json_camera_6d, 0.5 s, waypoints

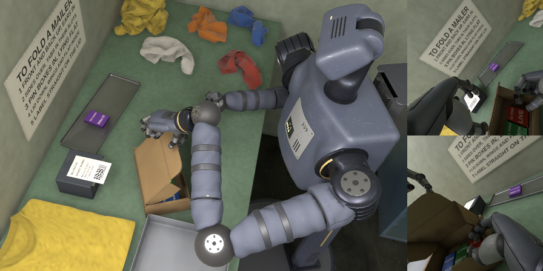R -105 39 1427, -23 91 -36, -97 -22 5, 14, tips 15 32 124, 24 61 126, 8 62 125, -10 41 66, -21 40 59. L -123 6 1266, -26 62 74, 83 53 -15, 60, tips 15 -9 124, 24 -85 125, 7 -85 125, -10 -40 66, -21 -39 60. Base. Camera 1246, 7 -59 -80
{"right": {"position": [-0.105, 0.039, 1.427], "rotation": [0.036, -0.357, -0.934, -0.973, -0.225, 0.049], "gripper": 0.014, "thumb": [0.015, 0.032, 0.124], "index": [0.024, 0.061, 0.126], "middle": [0.008, 0.062, 0.125], "ring": [-0.010, 0.041, 0.066], "little": [-0.021, 0.040, 0.059]}, "left": {"position": [-0.123, 0.006, 1.266], "rotation": [0.492, -0.580, 0.650, 0.831, 0.534, -0.153], "gripper": 0.060, "thumb": [0.015, -0.009, 0.124], "index": [0.024, -0.085, 0.125], "middle": [0.007, -0.085, 0.125], "ring": [-0.010, -0.040, 0.066], "little": [-0.021, -0.039, 0.060]}, "base": [0.000, 0.000, 0.000]}

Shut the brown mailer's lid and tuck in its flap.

{"right": {"position": [-0.106, 0.045, 1.435], "rotation": [0.009, -0.358, -0.934, -0.977, -0.204, 0.069], "gripper": 0.014, "thumb": [0.015, 0.032, 0.124], "index": [0.024, 0.061, 0.126], "middle": [0.004, 0.062, 0.126], "ring": [-0.011, 0.040, 0.067], "little": [-0.021, 0.040, 0.059]}, "left": {"position": [-0.108, 0.012, 1.282], "rotation": [0.475, -0.554, 0.684, 0.823, 0.555, -0.121], "gripper": 0.061, "thumb": [0.015, -0.009, 0.124], "index": [0.024, -0.085, 0.125], "middle": [0.007, -0.085, 0.125], "ring": [-0.010, -0.040, 0.066], "little": [-0.021, -0.039, 0.060]}, "base": [0.000, 0.000, 0.000]}
